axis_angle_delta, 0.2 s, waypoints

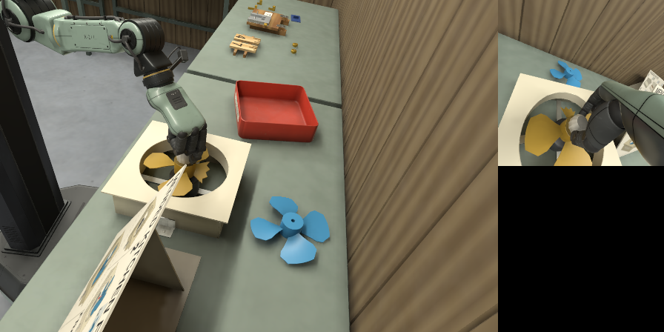R 494 -208 126, 0 0 -100, 76 -64 0, 17, tips 19 31 148, 20 83 150, 8 52 79, -13 49 71. Camera 596 -814 657, 6 74 -67, 99 5 15

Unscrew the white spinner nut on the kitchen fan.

position: 0.0 0.1 0.1; rotation: 0.03 -0.02 1.00 14.0; gripper: 0.2; thumb: 0.2 2.0 -0.6; index: 0.3 -2.3 -0.6; middle: 0.0 0.1 -0.3; ring: 0.0 0.1 -0.3
